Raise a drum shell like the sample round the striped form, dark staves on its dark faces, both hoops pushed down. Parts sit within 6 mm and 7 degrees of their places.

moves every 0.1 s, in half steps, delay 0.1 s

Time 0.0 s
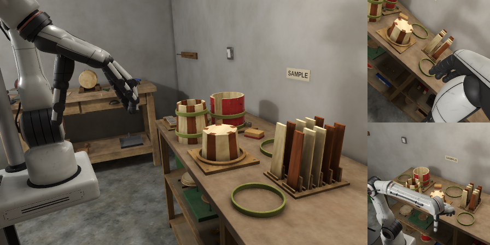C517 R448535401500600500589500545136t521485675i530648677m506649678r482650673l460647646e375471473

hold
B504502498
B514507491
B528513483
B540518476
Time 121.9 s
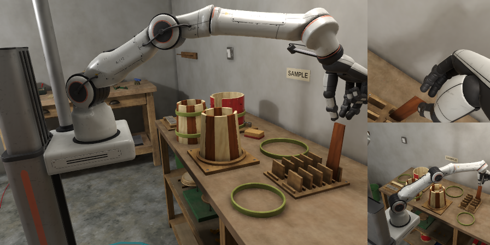C517 R620563455500600501595500530022t521545677i534588678m509588678r486557594l469556585e490493466

hold
R496508500500502500500
R496516500
R494518500
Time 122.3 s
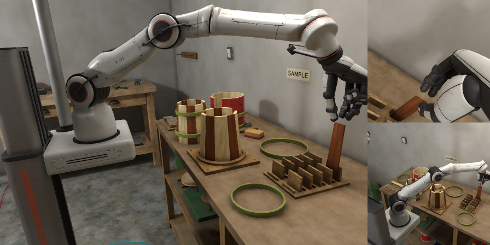C517 R620565455500600501596500529022t521545677i534588678m509588678r486557594l469556585e490493466

R492514500
R488510500
R486508498
R484510495
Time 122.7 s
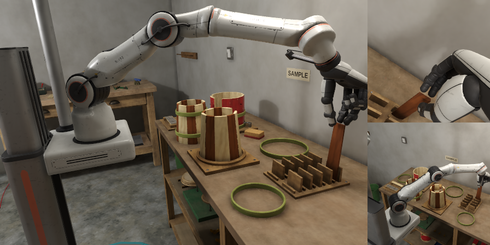C517 R618568455500600501596500529022t521545677i534588678m509588678r486557594l469556585e489492466

R480512495
R480514497
R480514497
hold
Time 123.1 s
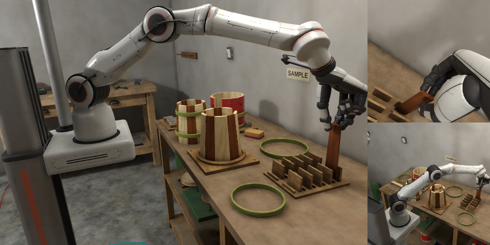C517 R615572454500600501596500529022t521545677i534588678m509588678r486557594l469556585e487488465

R494500500
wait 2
Rt500503500i500497500m500497500
Rt500505500i500495500m500495500
Rt500505500i500495500
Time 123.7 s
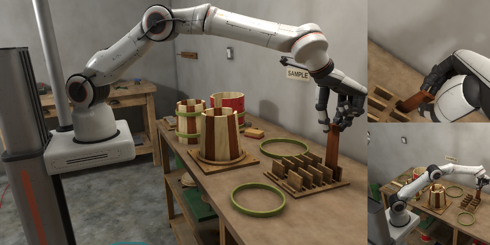C517 R614572453500600501596500529021t521545677i534587678m509588678r486557594l469556585e486487465

Rt500505500i500495500m500495500
Rt500505500i500495500m500495500
Rt500504500i500495500m500495500
Rt501500500i500494500m500495500
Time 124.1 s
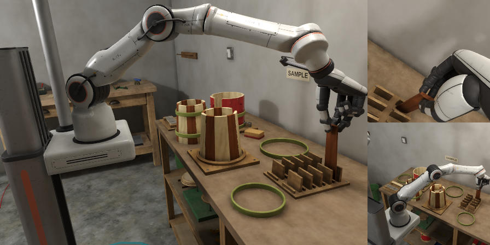C517 R614572453500600501596500529008t521551677i534581678m509581678r486557594l469556585e486487465

Rt501504499i499498499m500499499r500500499
Rt501510497i498497498m500498498r500501496l501500497
Rt501517494i498496497m499496497r500500496l501501496
R498494502t501515495r500500496
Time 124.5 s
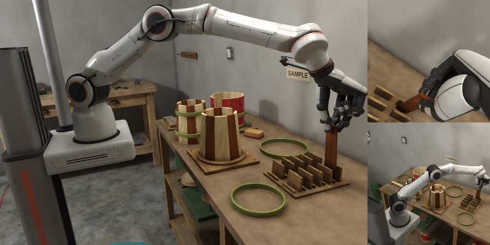C517 R614572453500600501596500529006t521552677i534579678m509580678r486557593l470556584e486487465

R498476502i499493498m499494498r500500496l501501496
R498456500498500500500t501512496m500493497r500500496
R494434500r500501496l500501497
R490424500r500501496l500501497
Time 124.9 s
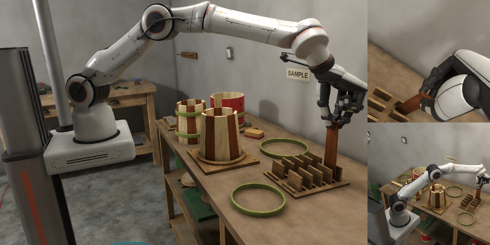C517 R614568453500600500596500529004t521554676i534579678m509580678r486557587l470557579e486486466

R472442495
R452474490500498500500r499501496l500501497
R440492498500490500500
R436496508500482502500r499501497l500501497
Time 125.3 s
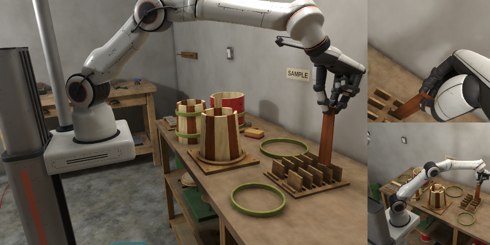C517 R608557452500600500596500529004t521554676i534579678m509580678r486558583l470558575e480478466

R427498520500474502500
R419500527500468502500r500502498
R409498533500464504500
R405498535500460504500
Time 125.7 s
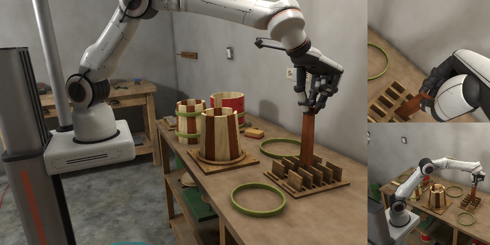C517 R593557456501600499589500546004t521554676i534579678m509580678r486559580l469560573e470469467

R399500539500456504500
R389500542502452504500
R350500557502436506500
R308500572500420506500
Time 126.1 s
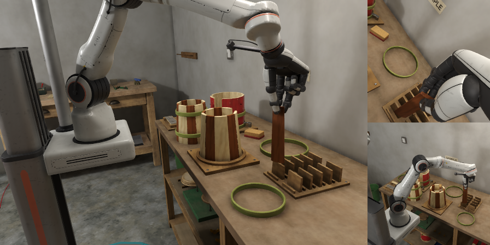C517 R571557464501600498569501572004t521554676i534579678m509580678r486560580l469560573e459460470

R291500577500412504500
R297502577500414506500
R334504569500428508500
R378504558502444508500
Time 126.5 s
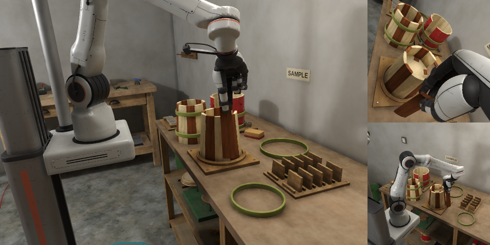C517 R528558479503600496514504599004t521554676i534579678m509579678r486560580l469560573e438450478

R408504563502452508500
R423504580500452508500
R440504612500446506500
R457504637500440504500
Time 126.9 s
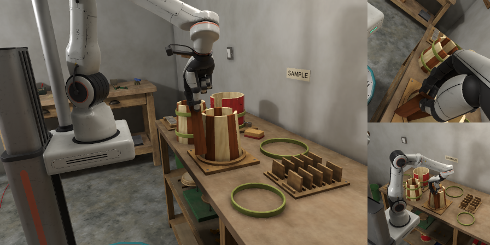C517 R506559494503600495475505597004t521554676i534579678m509579678r486560580l469560573e427447484

R477504641502440504500
R504504620502450504500
R527504599502458504500
R541504583504462502500
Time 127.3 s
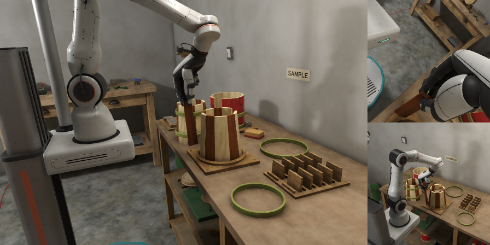C517 R501560522504600495437506578004t521554676i534579678m509579678r486560580l469560573e432448489

R560504574504460500500
R582504569502456500500
R596504561502454500500
R605506543502454498500
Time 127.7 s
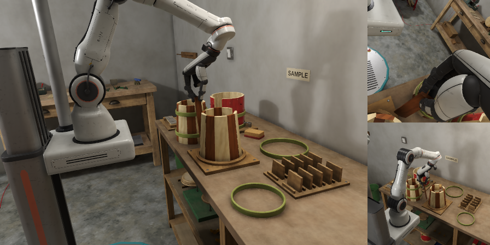C517 R514560539504600496416505554004t521554676i534579678m509579678r486560580l469560573e452455498

R605506520500454498500
R602504495500456498500
R597502479500460496500
R581500471500466496500
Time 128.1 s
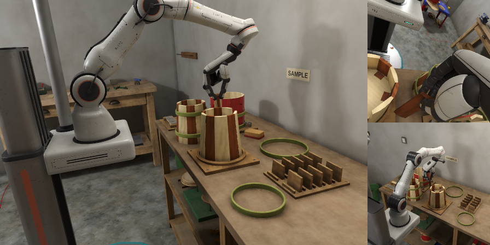C517 R537562545504600498402504521004t521554676i534579678m509579678r486560580l469560573e474473508

R563502460500470496500
R572502430498458496500
R583500405498450496500
R559502416500460496500
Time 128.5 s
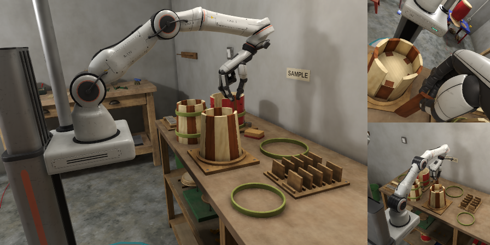C517 R554562536505600501400505493004t521554676i534579678m509579678r486560580l469560573e486488510

R520500443498476498500
R489496468
R475498477498496496500
R467500481
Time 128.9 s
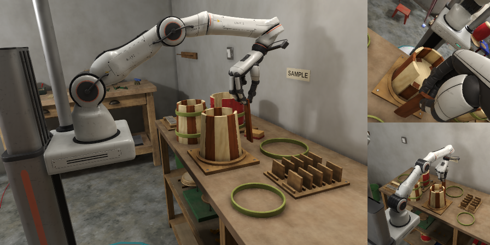C517 R561563523505600502404506472004t521554676i534579678m509579678r486560580l469560573e488491507

R461500483498498500500
R464502487
R470500489
R482498491
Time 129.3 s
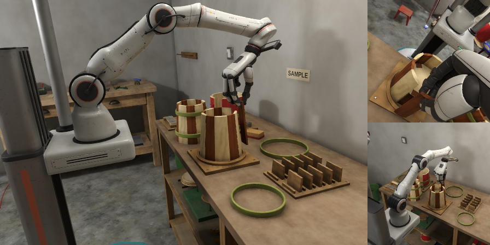C517 R554564519507600502405507470004t521554676i534579678m509579678r486560580l469560573e482480505

R492498496
hold
hold
hold
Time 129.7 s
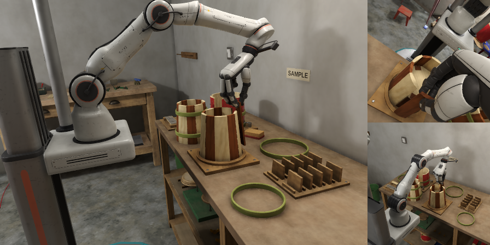C517 R551564518506600501405506470004t521554676i534579678m509579678r486560580l469560573e480478504

hold
hold
R500498498
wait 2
R496498498
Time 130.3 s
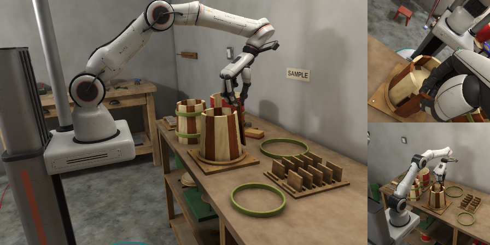C517 R552564518506600501405506471004t521554676i534579678m509579678r486560580l469560573e480479504

hold
R492496498500500496500
R480496495500500492500
R474494493
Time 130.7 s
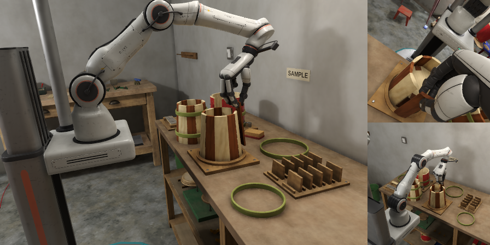C517 R551564518507600501405507471004t521554676i534579678m509579678r486560580l469560573e479477504

R478494491498500500500
R486500494498500506500
R492506498498500510500
R496512498498500510500
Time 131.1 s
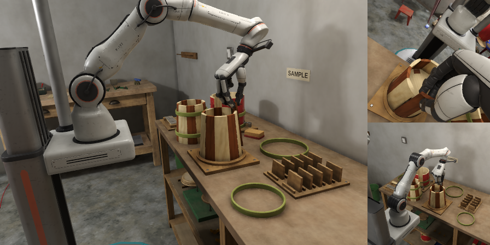C517 R547564517508600500405508470004t521554676i534579678m509579678r486560580l469560573e476473503

R498516498498500506500
R500516498
R500516500t501511497i498492497r500501499
R500518500
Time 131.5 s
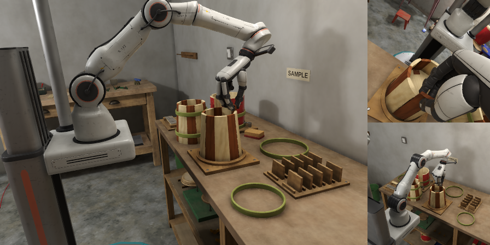C517 R547567517503600499405503470004t521554676i534579678m509579678r486560580l469560573e479477504

R498522500502500496500
R496518498502500494500
hold
hold
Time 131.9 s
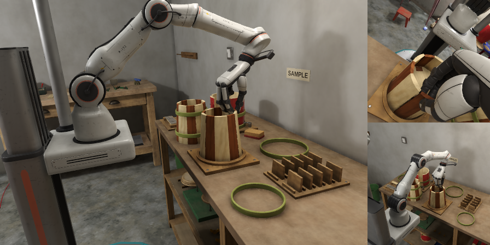C517 R547572517505600500405505471004t521553676i533579678m509579677r486561579l469560572e479477504

hold
R498500500t500506499i500496499m500497499
Rt500499500i500499500m500499500
R498502500i500501500m500501500
R500500498t500499500i499502500m500502500
R498480498t500499500i500503500m500503500
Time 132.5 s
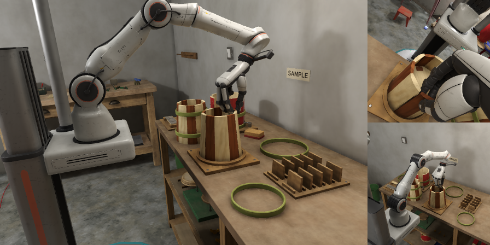C517 R547572517506600500405506470007t521551677i534579678m509579678r486561579l469560572e478476504

R498458502500502500500t500498500i500503500m500503500
R495448516500508500500t500494500i500507500m500506500r500498505l501497503
R493458536500514500500m500506500l501497505
R492476558500522500500r500498510l501497508
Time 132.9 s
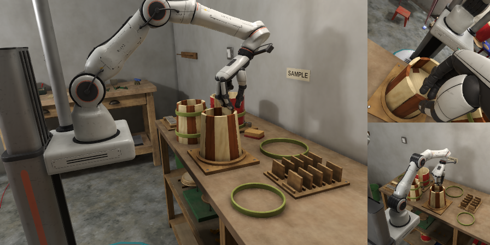C517 R547565518506600500404506473014t521549677i533583678m509584678r486560580l469559573e477475504

R489492576500530502500t501499500r500499507
R487500586500534502500l501499504
R485500590502536502500r500500503l500500502
R485498600502538500500r500500503l500500503
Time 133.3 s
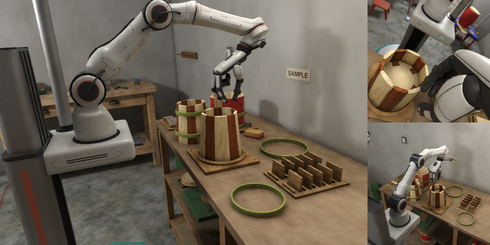C517 R545562534505600498400505493021t521545677i533588678m509588678r486558590l470556581e479478509

R484498606502540500500
R484498612504544500500r500499502l501500502
R484498610504544500500
R484498606504542500500
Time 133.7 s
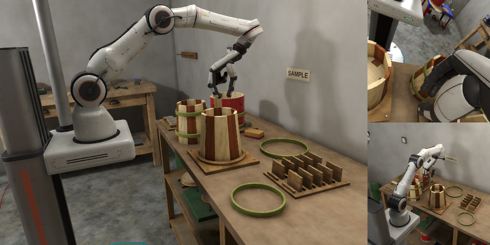C517 R542562557504600496403505524022t521545677i533588678m509588678r486558593l470555584e479482515

R484498608504542500500
R484498608504542500500
R484498612504544500500
R484496610506544498500
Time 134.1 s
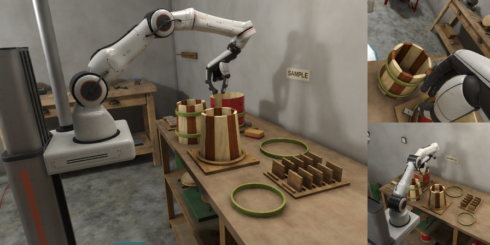C517 R538562581501600495416504554022t521545677i533588678m509588678r486557593l470555584e478484521

R484496608506544498500
R484496608504544498500
R486498608504542496500
R486498610506542496500
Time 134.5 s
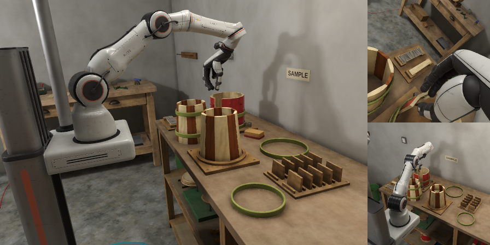C517 R535561605499600496439503579022t521545677i533588678m509588678r486557593l470555584e475485527

R484498610506544496500
R484500606506544496500
R484504606506544496500
R487518598504542496500
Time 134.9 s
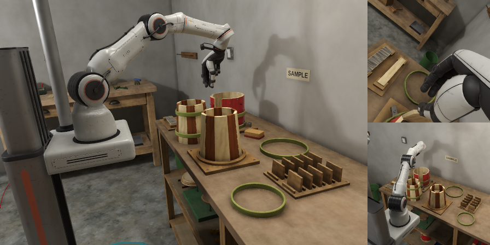C517 R531562630498600497468502595022t521545677i533588678m509588678r486557593l470555584e471486534

R487534592504540496500
R489554580504538496500
R492568570504538496500
R492584556504534496500
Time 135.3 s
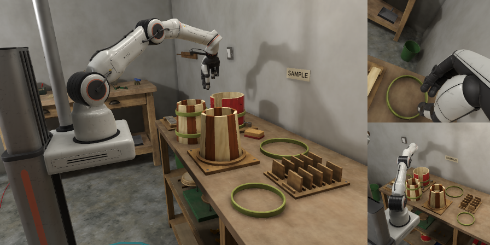C517 R529570650498600498498502600022t521545677i533588678m509588678r486557593l470555584e467491542

R493596544504530494500
R493600536504528494500
R493604532502528496500
R495594526502524496500
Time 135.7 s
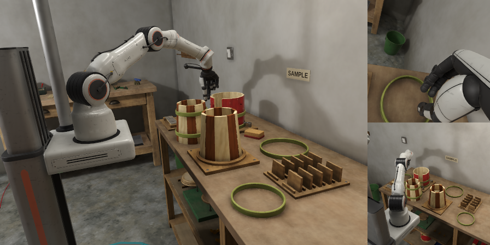C517 R527590661498600499523501597022t521545677i533588678m509588678r486557593l470555584e465498549

R495582522502520496500
R495558516502516496500
R498534510502510498500
R500514502
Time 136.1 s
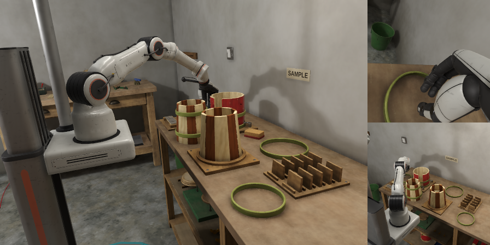C517 R527608666499600500538501593022t521545677i533588678m509588678r486557593l470555584e464507555

hold
hold
R498496498500500498500
hold
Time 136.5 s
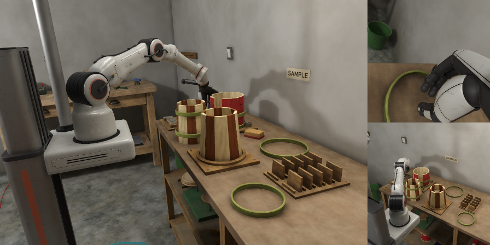C517 R527610667499600500540500592022t521545677i533588678m509588678r486557593l470555584e464509555

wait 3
R498498496
R500498496
R500496496
hold
hold
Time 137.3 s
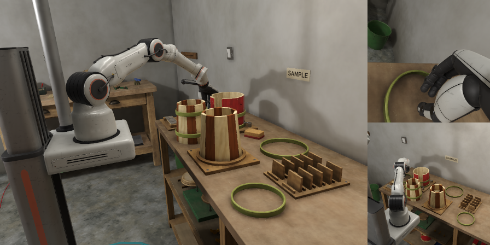C517 R527610667500600500540500592022t521545677i533588678m509588678r486557593l470555584e464508555

hold
Rt500497500i501506500m500501500
Rt499475503i502532500m500518501r499500508l500500502
Rt497446499i500566489m499550497r497515540l500501524
Rt498421483i499577477m498574485r493563563l495529557
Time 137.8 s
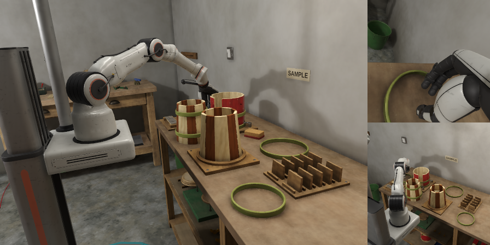C517 R527610667500600500540500592051t521531679i535607679m509598679r486556598l470555586e463508555

Rt499429473i496559474m497571474r494617543l488589554
Rt499457476i495529482r498613507l485616511
Rt502481484i497515488m498518487r502569484l486591476
Rm499510492r503522488l499537475
